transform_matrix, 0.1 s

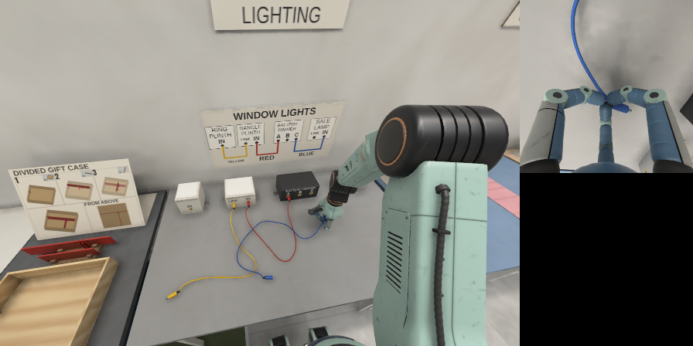R 412 -144 35, 0 0 -100, 93 -37 0, 6, tips 0 -11 131, 10 5 132, -10 5 131. Base. Head -9 43. Camera 55 196 704, 72 -12 -68, -16 -99 0
matrix: 0.372 0.928 0.001 0.412 0.928 -0.372 -0.001 -0.144 0.000 0.001 -1.000 0.035; gripper: 0.006; thumb: 0.000 -0.011 0.131; index: 0.010 0.005 0.132; middle: -0.010 0.005 0.131
base: 0.000 0.000 0.000
head: -0.163 0.749

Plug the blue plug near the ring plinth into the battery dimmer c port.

matrix: 0.368 0.930 0.000 0.412 0.930 -0.368 -0.005 -0.144 -0.005 0.002 -1.000 0.036; gripper: 0.000; thumb: 0.000 -0.009 0.131; index: 0.006 0.003 0.130; middle: -0.007 0.004 0.130
head: -0.164 0.748
